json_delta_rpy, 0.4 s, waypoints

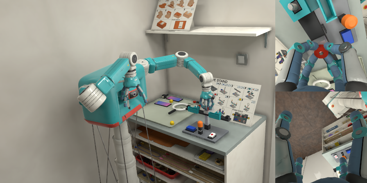R 285 -209 453, 0 0 -100, 0 100 0, 126, tips 0 -73 123, 72 0 123, 0 72 123, -72 0 123. L 463 380 178, 1 0 -100, 5 -100 0, 20, tips 0 16 123, 16 0 123, 0 -17 123, -18 0 122. Base. Camera 1040 -1264 961, -53 78 -34, 84 53 -11

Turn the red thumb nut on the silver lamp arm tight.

{"right": {"position": {"x": -0.3, "y": 0.0, "z": 0.3}, "rotation": {"roll": 0.0, "pitch": -0.1, "yaw": 0.0}}, "left": {"position": {"x": -0.6, "y": -0.4, "z": 0.6}, "rotation": {"roll": 0.2, "pitch": 0.3, "yaw": -51.6}, "grip": 0.04, "thumb": {"thumb_x": 0.0, "thumb_y": -14.9, "thumb_z": -7.7}, "index": {"index_x": -21.2, "index_y": 0.0, "index_z": -11.7}, "middle": {"middle_x": 0.0, "middle_y": 19.5, "middle_z": -10.5}, "ring": {"ring_x": 19.3, "ring_y": 0.0, "ring_z": -10.3}}, "base": {"forward": -0.1, "left": 0.0, "turn_left": 0.0}}
